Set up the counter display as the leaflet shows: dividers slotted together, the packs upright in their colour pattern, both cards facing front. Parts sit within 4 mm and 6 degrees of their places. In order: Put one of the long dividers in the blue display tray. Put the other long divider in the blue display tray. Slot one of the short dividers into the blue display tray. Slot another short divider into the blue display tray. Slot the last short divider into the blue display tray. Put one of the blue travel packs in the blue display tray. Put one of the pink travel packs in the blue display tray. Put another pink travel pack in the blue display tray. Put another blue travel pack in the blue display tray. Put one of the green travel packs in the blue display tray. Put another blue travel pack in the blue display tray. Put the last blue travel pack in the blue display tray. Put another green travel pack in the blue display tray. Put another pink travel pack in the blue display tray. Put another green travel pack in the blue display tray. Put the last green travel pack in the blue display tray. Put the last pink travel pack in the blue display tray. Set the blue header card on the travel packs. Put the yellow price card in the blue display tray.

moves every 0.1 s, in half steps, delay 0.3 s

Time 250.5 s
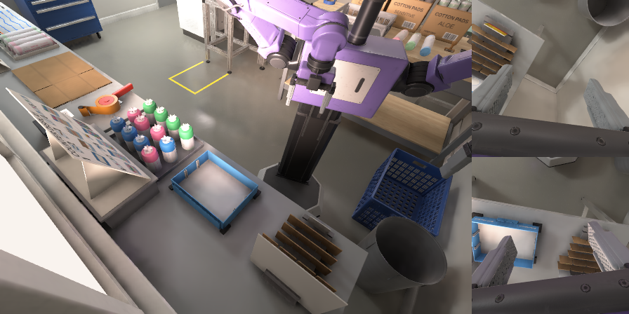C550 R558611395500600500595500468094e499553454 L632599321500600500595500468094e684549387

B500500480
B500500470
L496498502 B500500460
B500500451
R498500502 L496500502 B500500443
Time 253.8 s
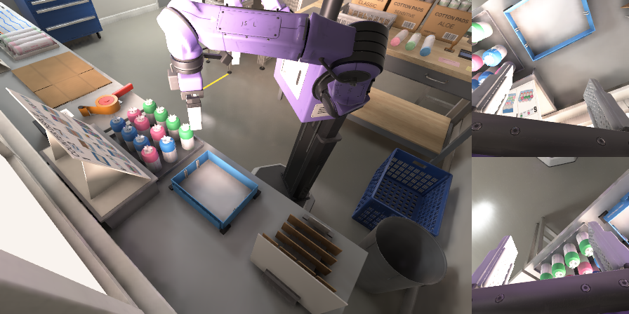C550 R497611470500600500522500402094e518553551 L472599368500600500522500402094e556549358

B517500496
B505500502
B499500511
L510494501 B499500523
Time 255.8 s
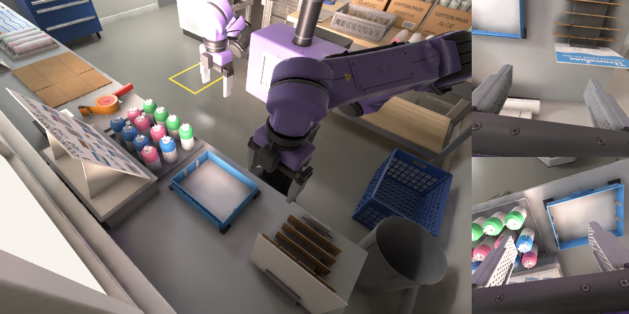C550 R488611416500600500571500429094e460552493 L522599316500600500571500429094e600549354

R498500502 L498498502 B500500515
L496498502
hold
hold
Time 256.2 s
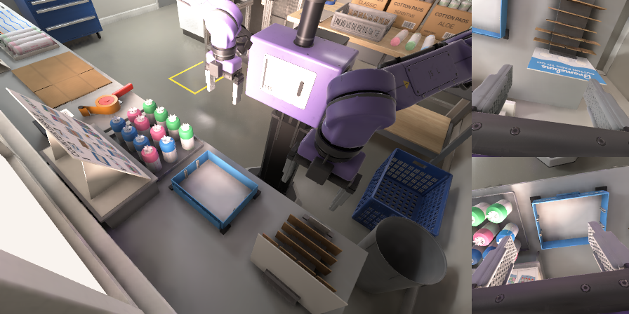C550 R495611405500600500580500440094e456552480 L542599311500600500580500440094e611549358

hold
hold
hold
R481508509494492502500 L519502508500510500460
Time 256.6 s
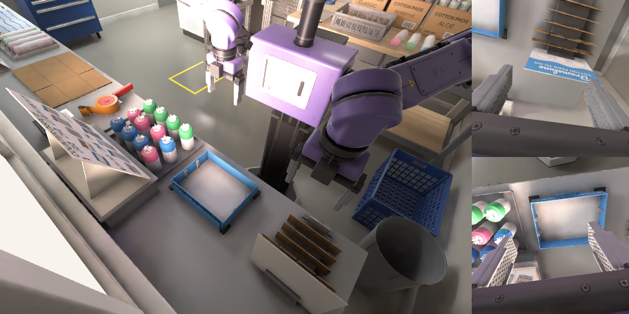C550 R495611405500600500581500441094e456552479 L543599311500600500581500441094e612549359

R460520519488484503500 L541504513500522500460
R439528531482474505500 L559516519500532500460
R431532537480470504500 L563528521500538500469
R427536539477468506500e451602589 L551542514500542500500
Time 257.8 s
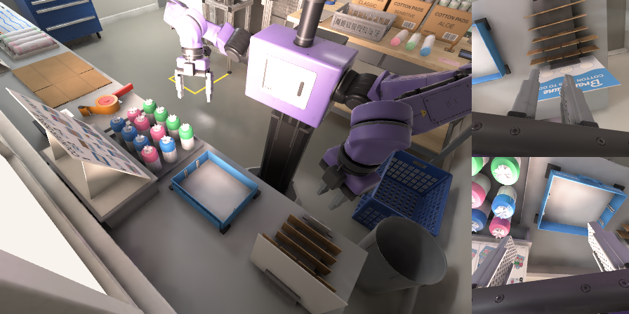C550 R469623417500596472597494477094e444592512 L556612314500600500543500410030e631560354

R429534537477470506500 L491582489500540500500e498544472
R443528532484476505500 L493582489500540500500
R460520521488482503500 L493582489500540502500
R479510510494490504500 L493584489500540502500
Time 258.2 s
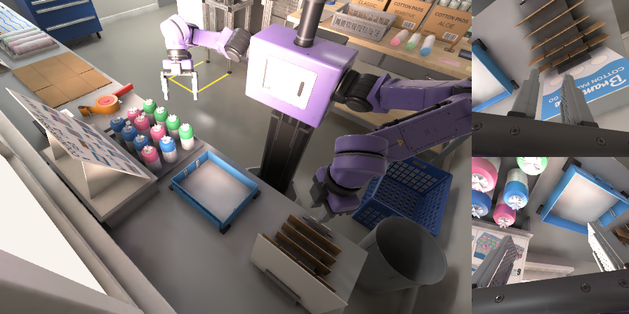C550 R454630425504590456600497502094e452617525 L555629312500600500513500401030e630567349

L493584489500542502500
L493582489498542500500
L491582489498540500500
L491582491500540500500e485540481
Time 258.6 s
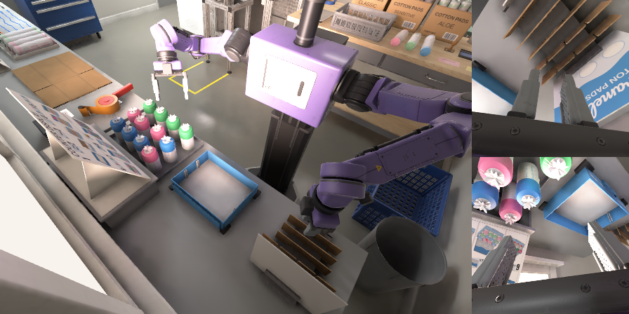C550 R446634429508585448599499515094e460629528 L553643311500600500490500400030e629574344

L491582491500540502500
L493582489500540502500
L493576489498538502500
L495562492498532500500
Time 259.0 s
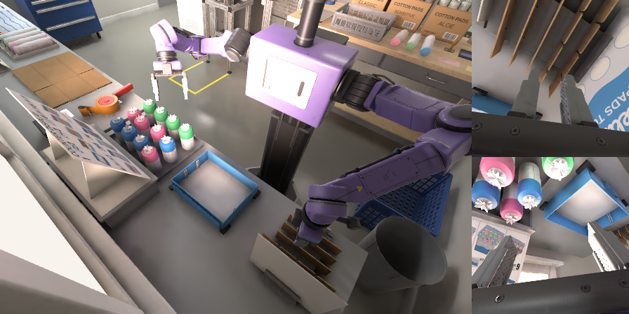C550 R445635430508585448599500516094e460629528 L552659309501600500464500407030e625581340

L494542494498522500500
L496522498500512500500
L498508500500504502500
L500500500
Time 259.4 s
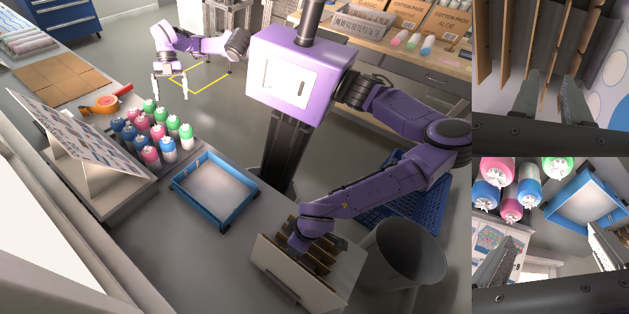C550 R445635430508585448599500516094e460629528 L550675307500600500439500421030e621588337

hold
hold
hold
L500524502
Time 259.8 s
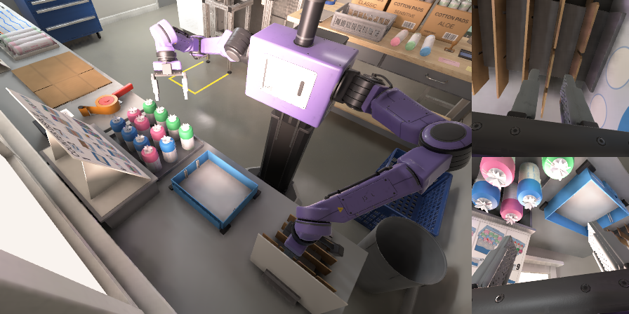C550 R445635430508585448599500516094e460629528 L550678306500600500435500424030e621589337

L498548502500498500500e488526493
L498562502
L496556502
L498546502
L500534502
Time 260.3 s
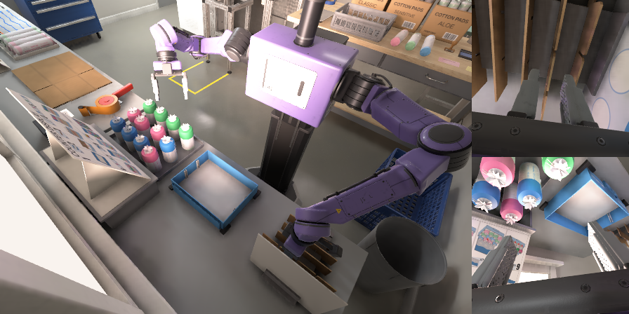C550 R445635430508585448599500516094e460629528 L550682307500600500435500424030e620591336

L500518500
hold
hold
L502500500500500500470
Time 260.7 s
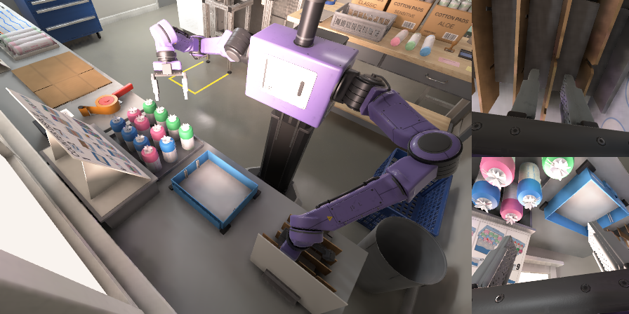C550 R445635430508585448599500516094e460629528 L549691307500600500436500423030e617595335

hold
hold
hold
L500494500
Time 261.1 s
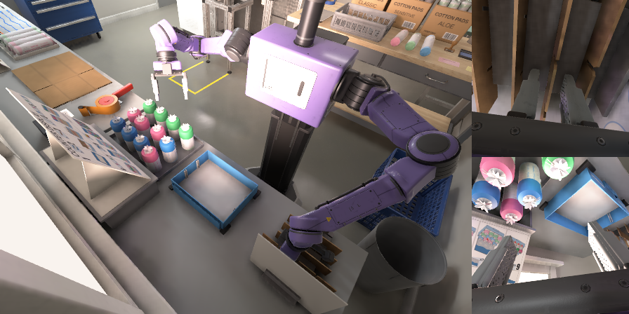C550 R445635430508585448599500516094e460629528 L549692307500600500436500423030e617595335

L500464500
L498428500
L489400507e519462510
L479396518
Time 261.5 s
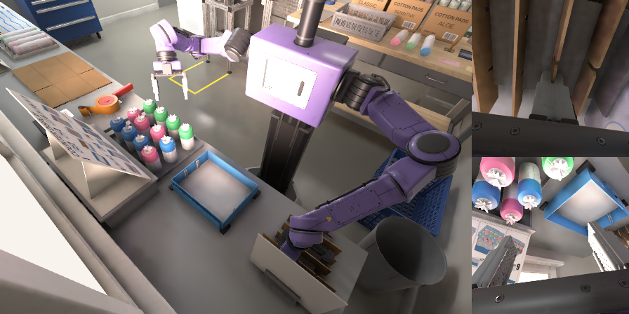C550 R445635430508585448599500516094e460629528 L549692307500600500436500423002e617595335

L455426543500500498500
L429462563
L412490577e426478498
L406496579498500498500e420484500
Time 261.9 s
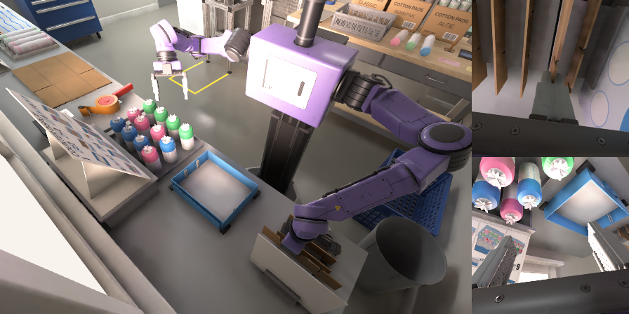C550 R445635430508585448599500516094e460629528 L548678308499600500436499423002e620589337

L408498581e415488504
L410498581e411486509
L410498581500500500500e411492513
R500500500 L410498581e408494519
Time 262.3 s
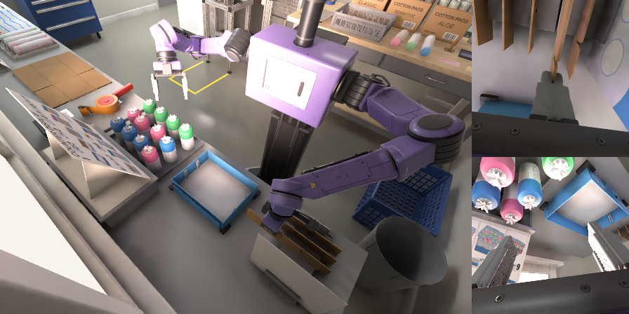C550 R445635430508585448599500516094e460629528 L533671321501600499436500423002e608583337

L408500579498500498500e408498525
L408498579e407500531
L410498581e411504535
L410498581500502500500e411508541
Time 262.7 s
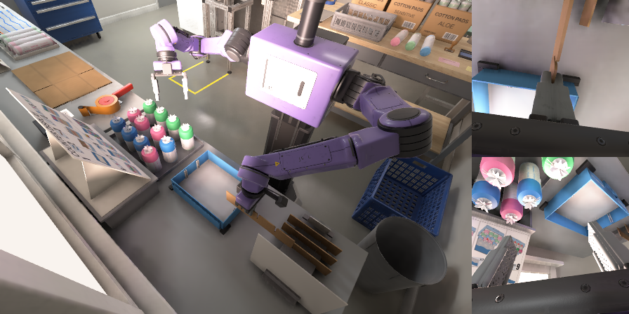C550 R445635430508585448599500516094e460629528 L516671336502600499436500423002e591581339

L410500579498502500500e410512549
L408498579e412516555
L410498577e415520560
L416500574e423522560
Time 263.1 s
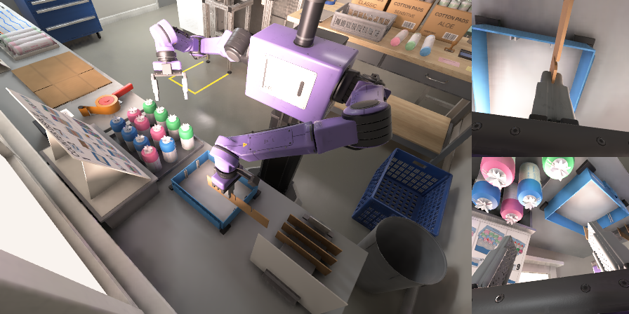C550 R445635430508585448599500516094e460629528 L498671352504600498436501423002e573582346

L435512557500500500500e442528550
L459522537
L481518517
L494508502
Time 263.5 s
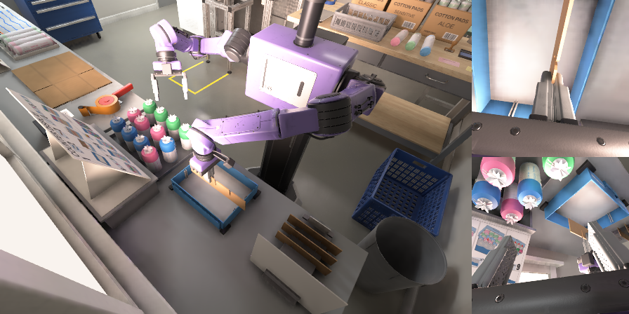C550 R445635430508585448599500516094e460629528 L481671366504600497435500424002e557586357

L500502498
hold
hold
L500502498
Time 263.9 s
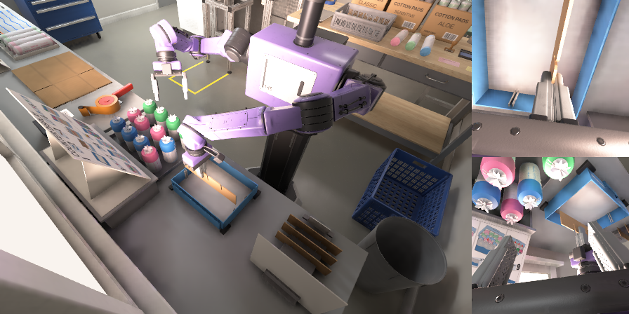C550 R445635430508585448599500516094e460629528 L476674372505600497435501424002e551589362

L500506496
L500510496500500502500
L500512496
L500512496502498502500
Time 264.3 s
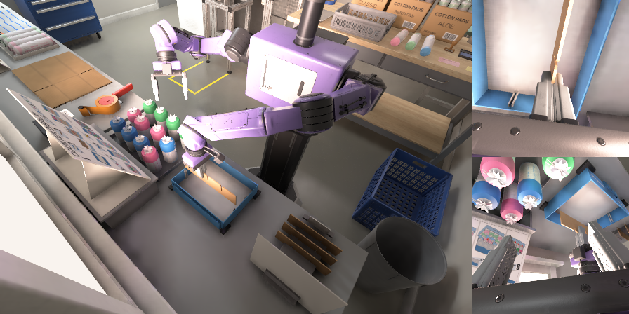C550 R445635430508585448599500516094e460629528 L476674371504600497435500424002e551590362

L500514498
L500514498
L498512500502500502500
L498508502
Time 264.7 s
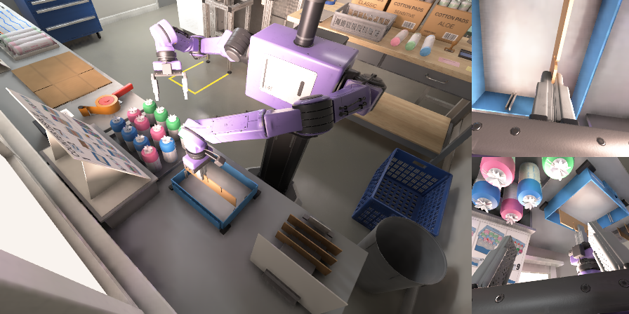C550 R445635430508585448599500516094e460629528 L476676371503600497436500424002e551591361

L498508502502500504500
L500508502504500504500
L502508500504500504500
L502506498
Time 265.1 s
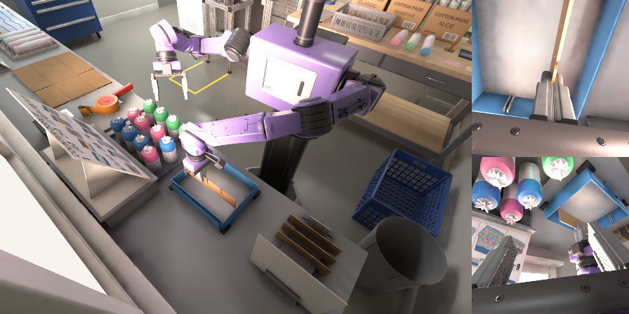C550 R445635430508585448599500516094e460629528 L475678371502600498436500423002e551592361

hold
L498502498
hold
L498500498
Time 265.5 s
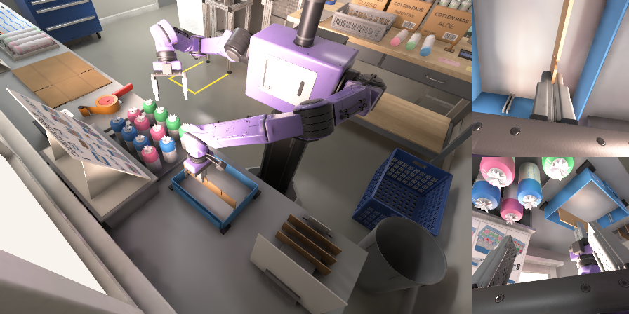C550 R445635430508585448599500516094e460629528 L475680371500600500436500423002e552593360

L498502498
hold
L500504498
L502506500
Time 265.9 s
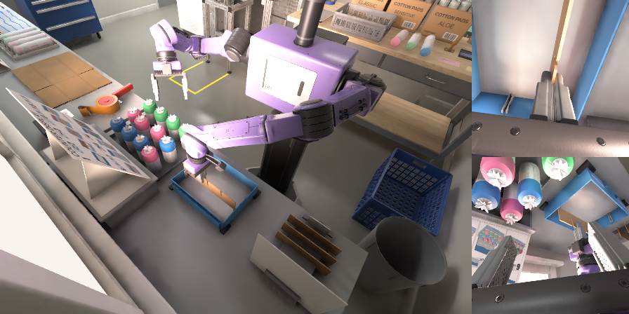C550 R445635430508585448599500516094e460629528 L475680370500600500436500423002e552593360

L502508500
hold
hold
hold
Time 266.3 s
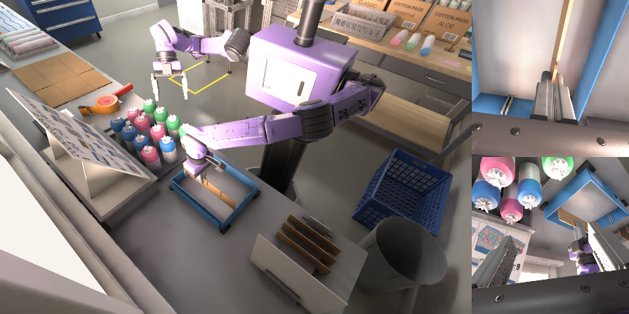C550 R445635430508585448599500516094e460629528 L475681370500600500436500423002e552593360

L500518502
L500536500
L500548500
L500546500500500502500e498534498
L500538500e498526500
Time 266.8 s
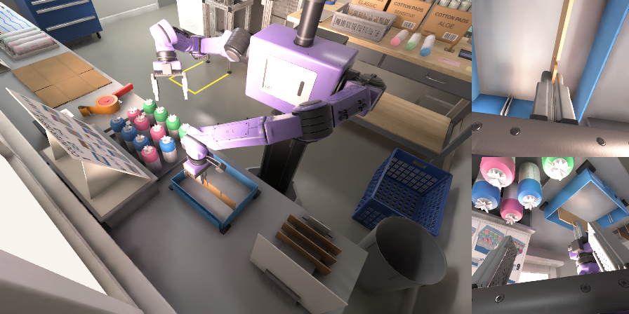C550 R445635430508585448599500516094e460629528 L475682370500600500436500423002e552594360

L500526500e500518500
L500512500
L502506500500500500522
hold
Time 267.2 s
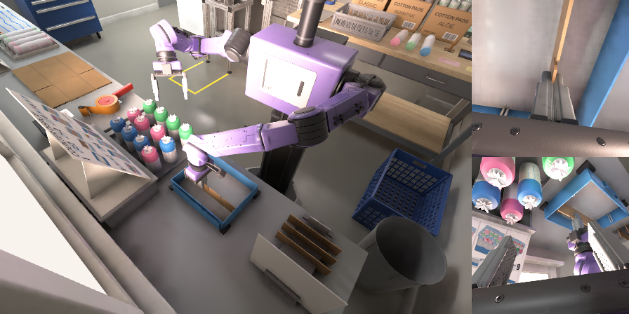C550 R445635430508585448599500516094e460629528 L475691370500600500436500423002e551600360

hold
hold
L500494500
L500468500
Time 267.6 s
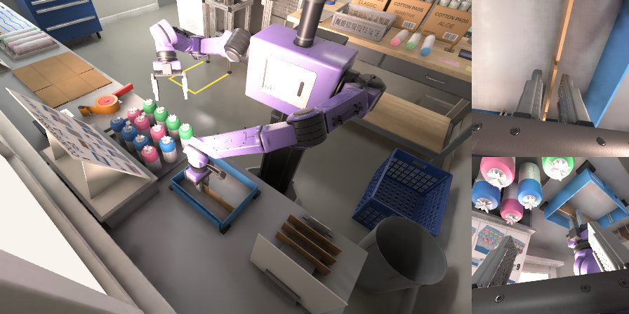C550 R445635430508585448599500516094e460630528 L475693370500600500436500423024e550601361

L504438496500500500506
L522428474498500502500
L544438447
L566464421496500504500e569462441
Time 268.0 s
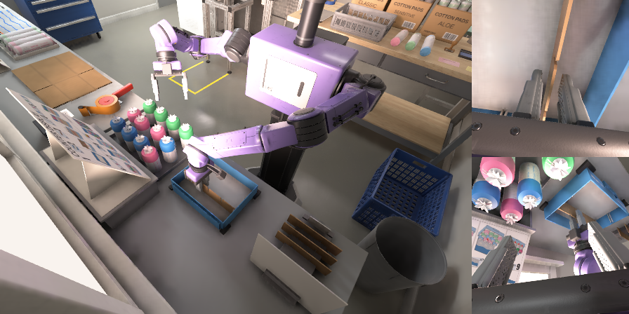C550 R445635430508585448599500516094e460630528 L475692370500600500436500423024e551600361

L577486408496500504500
L582500402496500504500
L584502402496500502500
L582502402494500504500e582490456
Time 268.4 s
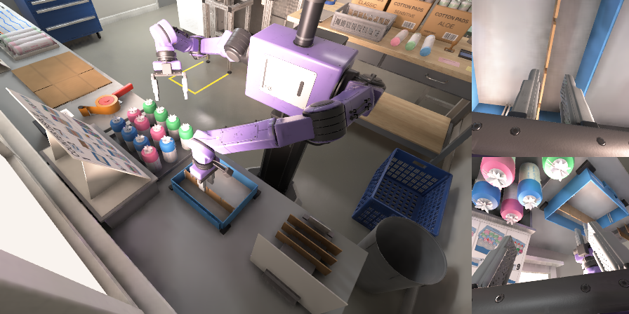C550 R445635430508585448599500516094e460630528 L480680364498600499436498423030e559590354

L582502404494500504500e583496460
L584502402494500504500e587500465
L586502404494500504500e587500471
L589502409e588502477
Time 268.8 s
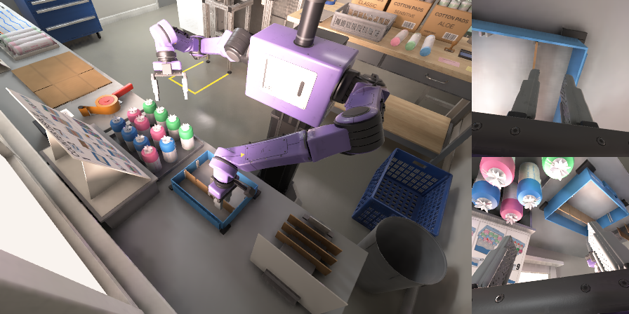C550 R445635430508585448599500516094e460629528 L495679346495600496436494423030e575586344

L593502413e586502482
L595500417e587506487
L598500419e585510490
L598500421e585510496
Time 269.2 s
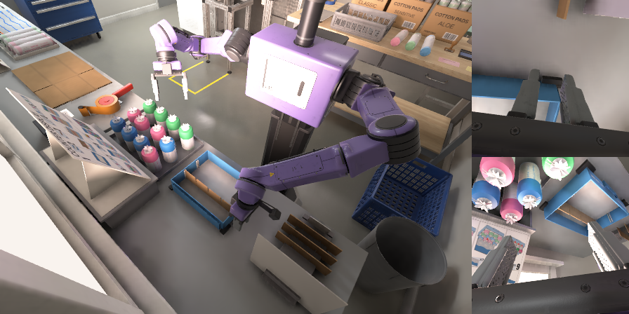C550 R445635430508585448599500516094e460629528 L513680326492599491436488424030e592586338

L596500425e576512500
L579500438e562510503
L556500454e542508503
L530500476
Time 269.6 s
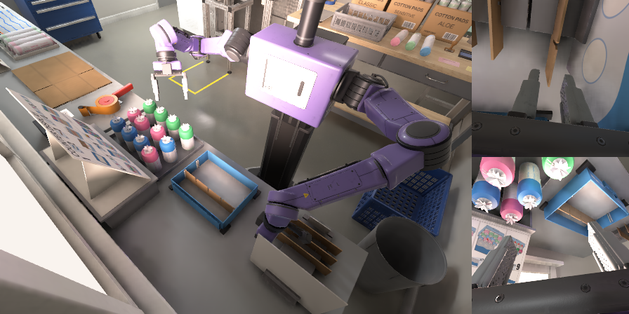C550 R445635430508585448599500516094e460629528 L532680310492599491436488424030e608588336

L511500491
hold
hold
hold
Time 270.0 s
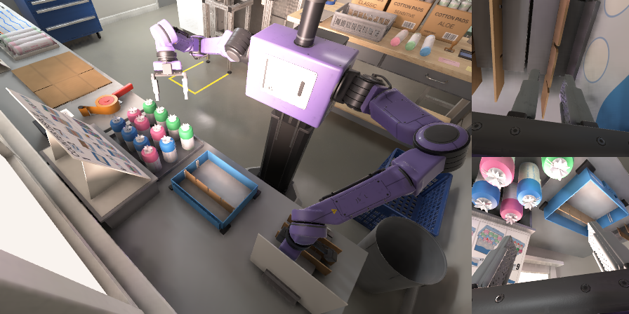C550 R445635430508585448599500516094e460629528 L544680301492599491436488424030e617590336

L498528498
L496552496
L496560496
L496546496
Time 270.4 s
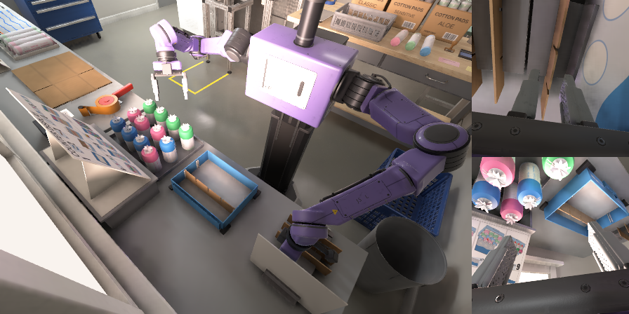C550 R445635430508585448599500516094e460629528 L544680300493599491436489424030e617590336

L498526498
L500510500
hold
L500498500500500500470
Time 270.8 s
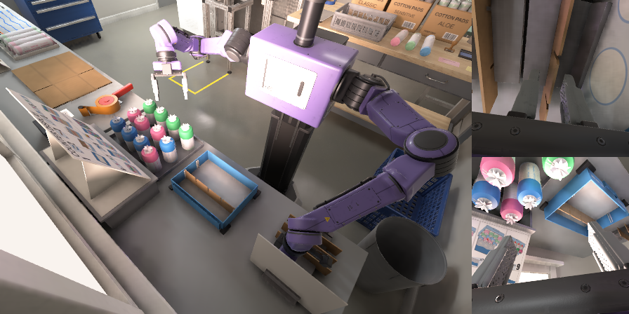C550 R445635430508585448599500516094e460629528 L543688300493599491436489424030e614593335

L500500500
hold
hold
L500494498
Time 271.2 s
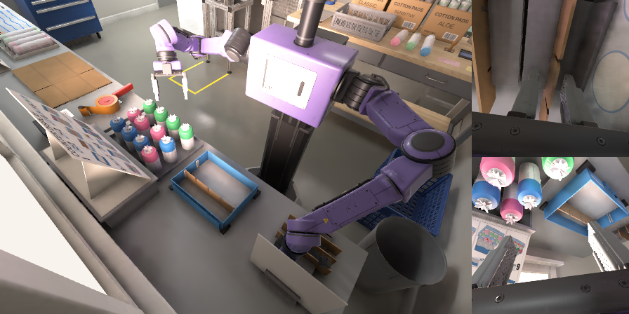C550 R445635430508585448599500516094e460629528 L543691300493599491436489424030e613594335

L502462500
L502424506e531470508
L495396516e533458513
L484394529e517458511
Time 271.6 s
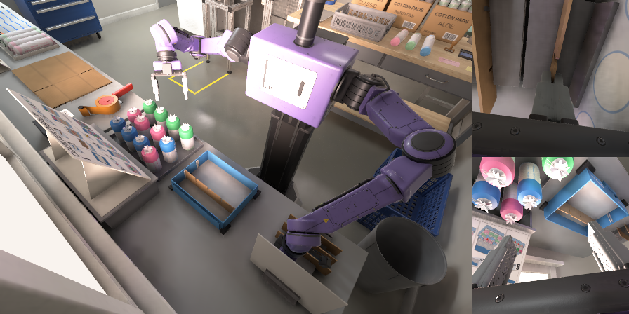C550 R445635430508585448599500516094e460629528 L543691300493599492436489424002e613594335

L454426547
L421464564
L402494575
L396500578500500500500e414488501
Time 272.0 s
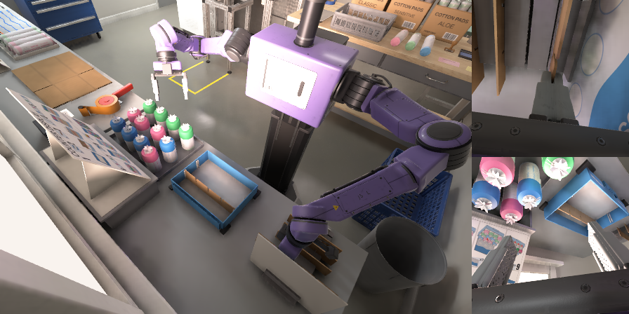C550 R445635430508585448599500516094e460629528 L543677301492599491436488424002e618587337

L401500583e417492506
L409498587e417490512
L420498596502500500500e418486518
L428498605502500496500e420486522
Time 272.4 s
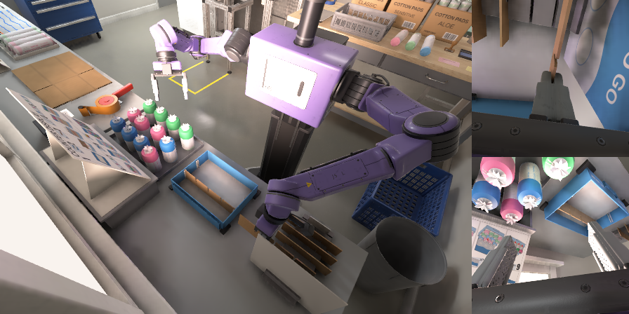C550 R445635430508585448599500516094e460629528 L526670315493599491436489424002e605582337

L437498612502500494500e422486526
L443498614502500494500e423488530
L447498616504500494500
L447498616504500494500
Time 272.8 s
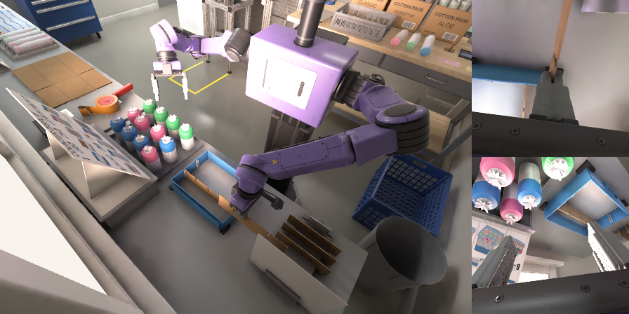C550 R445635430508585448599500516094e460629528 L510670333494599492436490424002e589580340

L447498614504500494500
L447498614502500494500e424502548
L447498614502500494500
L452500609502500494500
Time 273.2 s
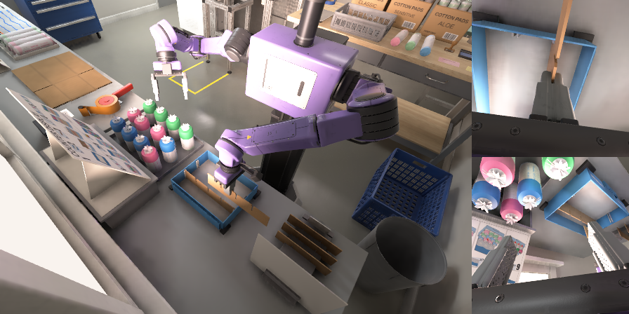C550 R445635430508585448599500516094e460629528 L499669355499600494436494423002e575577347

L461512585504500496500
L474522556502500498500
L488520527502500498500
hold
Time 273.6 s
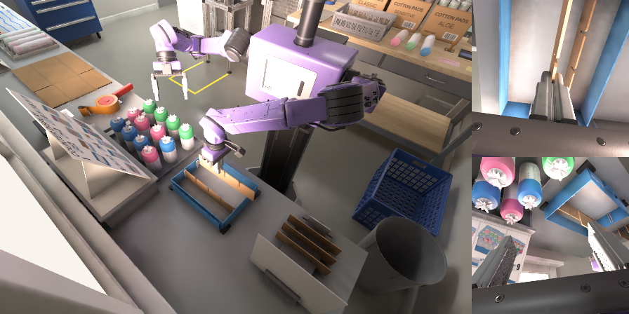C550 R445635430508585448599500516094e460629528 L489669376503600495436498423002e560578357

hold
hold
hold
L500502500
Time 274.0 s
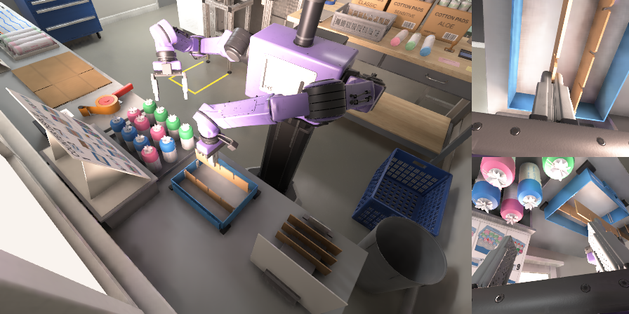C550 R445635430508585448599500516094e460629528 L486672384505600496436500423002e555580362

L500506500500500502500
L502512498502500502500
L502514498
L502514498502500502500
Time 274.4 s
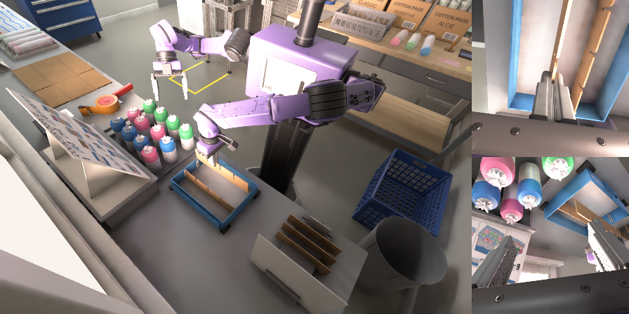C550 R445635430508585448599500516094e460629528 L486673383505600496436500423002e555580361

L500512500
L500512500502500502500e503512492
L500512500
L498510502502500502500
